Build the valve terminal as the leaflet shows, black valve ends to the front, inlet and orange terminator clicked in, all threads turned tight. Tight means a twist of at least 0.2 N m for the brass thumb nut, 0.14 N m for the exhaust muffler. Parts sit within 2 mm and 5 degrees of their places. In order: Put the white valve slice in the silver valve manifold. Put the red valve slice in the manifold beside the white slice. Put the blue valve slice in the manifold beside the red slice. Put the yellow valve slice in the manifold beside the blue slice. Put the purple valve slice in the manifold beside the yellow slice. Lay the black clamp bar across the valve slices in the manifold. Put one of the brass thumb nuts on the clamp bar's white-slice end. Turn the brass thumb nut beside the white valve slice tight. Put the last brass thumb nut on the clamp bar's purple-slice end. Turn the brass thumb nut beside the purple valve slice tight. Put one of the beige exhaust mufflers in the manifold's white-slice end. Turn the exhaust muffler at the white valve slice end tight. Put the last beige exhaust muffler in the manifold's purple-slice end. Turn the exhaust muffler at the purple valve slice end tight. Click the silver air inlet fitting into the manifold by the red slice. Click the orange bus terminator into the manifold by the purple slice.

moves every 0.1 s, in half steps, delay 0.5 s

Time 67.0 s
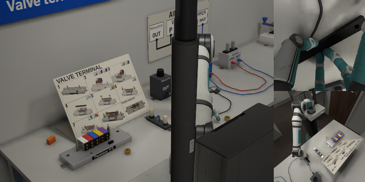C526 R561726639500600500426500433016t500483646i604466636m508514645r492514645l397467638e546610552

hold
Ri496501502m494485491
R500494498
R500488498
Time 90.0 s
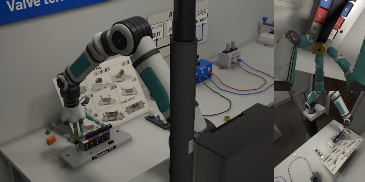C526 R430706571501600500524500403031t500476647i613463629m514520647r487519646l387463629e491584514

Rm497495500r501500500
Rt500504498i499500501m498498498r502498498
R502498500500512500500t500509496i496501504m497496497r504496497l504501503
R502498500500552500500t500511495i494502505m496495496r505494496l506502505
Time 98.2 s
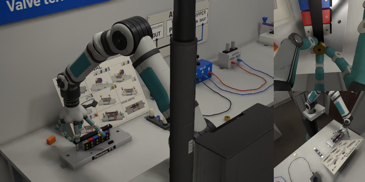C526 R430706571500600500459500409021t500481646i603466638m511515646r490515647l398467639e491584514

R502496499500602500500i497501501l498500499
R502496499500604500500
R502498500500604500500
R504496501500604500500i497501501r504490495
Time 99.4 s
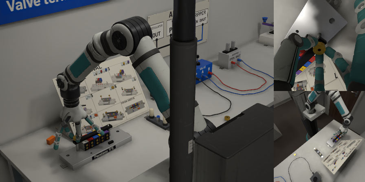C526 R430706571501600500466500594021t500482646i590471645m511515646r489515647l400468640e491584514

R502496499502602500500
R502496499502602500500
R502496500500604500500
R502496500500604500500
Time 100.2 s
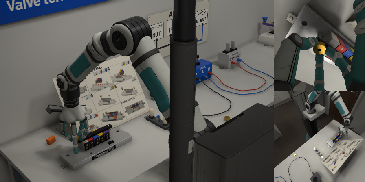C526 R430706571501600500594499533021t500482646i589471645m511515646r489515647l400468640e491584514

R502500499500458500500t500499500m500501500
R504498499500416500500m500501500r499501500
R504498501500400500500t500499500m501500500
R502498500500396502500t500497500m503502500r498503500
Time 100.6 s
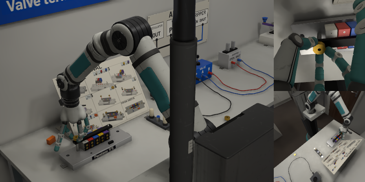C526 R430706571501600500588499453021t500481647i589471645m511515646r489515647l400468640e491584514

R502498500498396501500m502502500
R504498501498396500500m501501500
R504498499500396500500i510497495r498502500l495498496
R502498499500396500500i515495491r499501500l491497493
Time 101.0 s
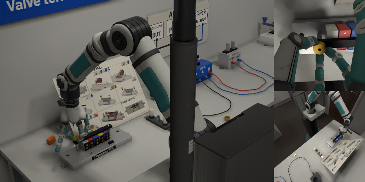C526 R430706571501600500598499480024t500480647i589471645m511517646r489516647l400468640e491584514

R502498499500396500500i515495491m501501501l491497493
R502498500500398502500i512496491l493498494
R502498500500398502500i510497492m501501500l495498495
R504498501500396500500t500499500i508498493
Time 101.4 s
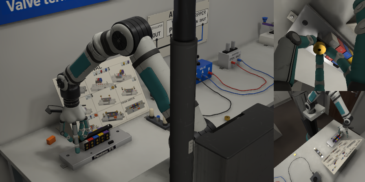C526 R430706571501600500583500556029t500477647i589471645m513518646r487519647l400468640e491584515

R504498499500396500500
R502498499498396500500l498499498
R502498499500396500500i501499499
R502498500500398500500
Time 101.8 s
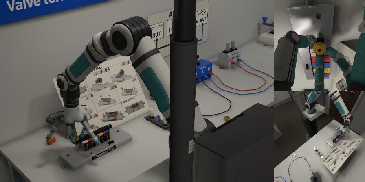C526 R430706571500600500519500598031t500477647i605466636m514519647r486520647l392465633e491584514

R502498500500398500500
R504498501500396500500l496499496
R504498499500396500500
R502498499500396500500l497499498
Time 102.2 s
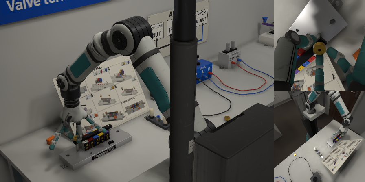C526 R430706571500600500443500582032t500476647i612464630m514519646r486520647l392465634e491584514

R502498499500396500500
R502498500500396500500l496499496
R502498500500398500500l496499496
R502498499500398500500l497499497
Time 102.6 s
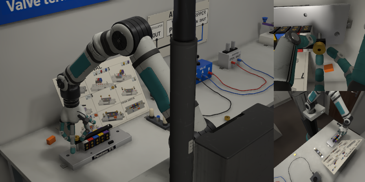C526 R430707571500600500402500518032t500476647i613463629m514519646r486520647l392465634e491584514

R504498499500396500500
R504498499498396500500
R502498500498396500500
R502498500500396502500
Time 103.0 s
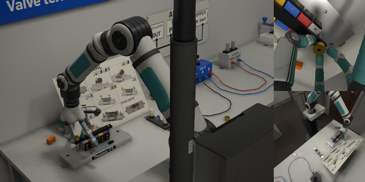C526 R430706571500600500418500442032t500476647i613463629m514519646r486520647l390464632e491584514

R502498500500398502500t500501500r501498499
R504498499500426500500t500504500m498497500r503496499
R504498499500466500500t500505500m497496500r503495500
Rt500505500
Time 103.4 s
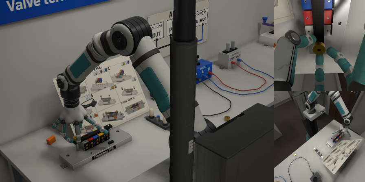C526 R430707571501600500493500400032t500476647i613463629m514519646r486520647l388463629e491584515

R502498500t500505500m497496500r503496500
Rt500500499m497496500r503495500
Rt500502499m499499500r501498499
Rt500506497i498501502m497497498r503495497l502501502
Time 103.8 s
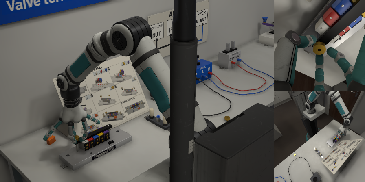C526 R430707571501600500551499414029t500477647i613463629m514519646r487518647l388463629e491584515

R502498500500528500500t500511495i494502505m496495496r505493495l505502505
R502498500502570500500t500512494m495493495r505492495l506502505
R502498500502596500500t500510495i494502505l506502505
R504498499500604500500i494502505r505492495l506502505
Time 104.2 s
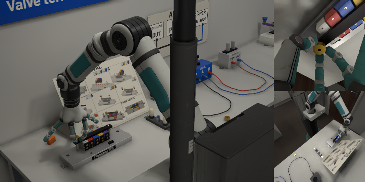C526 R430706571501600500554499416022t500480647i613463629m511515647r490515648l388463629e491584515

R504498499500604500500i494502505l506502505
R504498501500604500500i494502504l506502504
R502496499500604500500i494502504l506502504
R502496499500604500500i494502504l505502504
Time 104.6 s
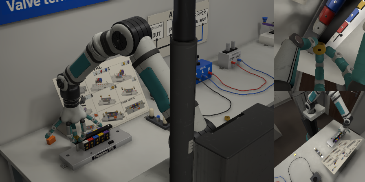C526 R430707571501600500522500402020t500482647i608465634m511515647r490514647l392465634e491584514

R504498499500602500500i493502504l507502504
R504498499500602500500l505501503
R504496499500604500500l501500500
R502496499500604500500i496502502l501500500
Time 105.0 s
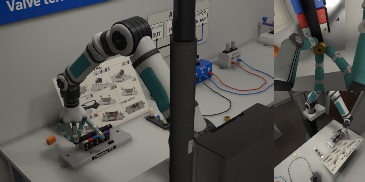C526 R430707571500600500446500416020t500482647i601467639m511515646r490514647l399467639e491584515

R502498499500604500500
R504496499500604500500i496501502m494494496l503501502
R504496499500604500500l504501502
R502498499500604500500
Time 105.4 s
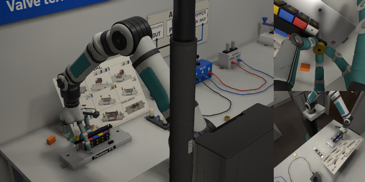C526 R430707571500600500402500478020t500482647i594469643m511515646r490514647l406469643e491584515

R502496499500604500500l501501500
R502496499500604500500l501501500
R502496499500604500500
R504496499500604500500
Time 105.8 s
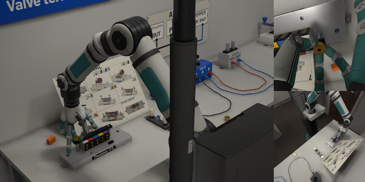C526 R430707571500600500416500554020t500482647i590471645m511515646r490515647l407470644e491584514

R504496499500602500500
R502496499500602500500
R502496500502604500500
R502496499502604500500
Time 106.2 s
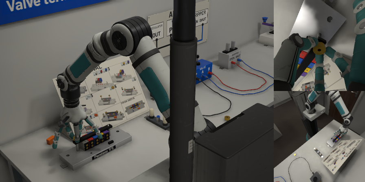C526 R430707571500600500480500598020t500482647i589471645m511515646r490515647l410471645e491584514

R502496499500604500500
R502496500500604500500
R502496500500604500500
R502496499502604500500
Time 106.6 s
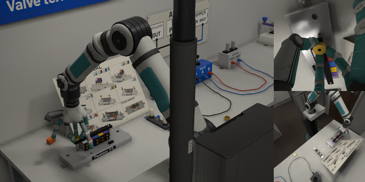C526 R430707571501600500563500578020t500482647i589471645m511515647r490515647l410471645e491584514

R504496499502604500500
R504496499500590500500t500506497m496495497r503494497
R502496500500550500500t500501499m499499499r501499499
R502498500500502500500t500500499m500501500r500501500
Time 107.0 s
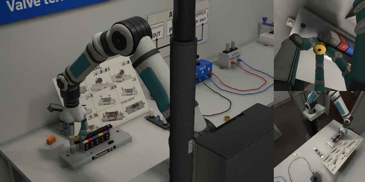C526 R430707571501600500599499510020t500482647i589471645m511515647r490515647l410471645e491584515

R502498499500452500500t500499500m500501500r500501500
R502498499500414500500m501501500r499501500
R502498500500400502500t500499500
R504498501500400502500t500496500m503503500r498503500
